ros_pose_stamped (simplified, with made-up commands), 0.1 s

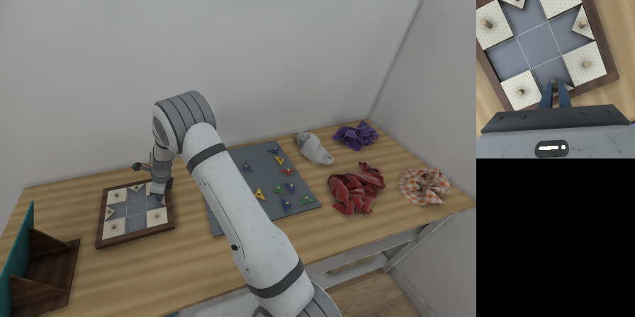R 624 265 849, 9 26 -96, 95 -30 1, 11. Base. Camera 3 126 1577, 70 -21 -68, -29 -96 0
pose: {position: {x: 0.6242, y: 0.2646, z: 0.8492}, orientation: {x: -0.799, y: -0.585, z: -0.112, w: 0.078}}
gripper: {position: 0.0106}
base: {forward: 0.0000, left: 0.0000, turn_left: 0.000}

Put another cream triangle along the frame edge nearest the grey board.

pose: {position: {x: 0.6244, y: 0.2647, z: 0.8440}, orientation: {x: -0.799, y: -0.585, z: -0.112, w: 0.078}}
gripper: {position: 0.0000}
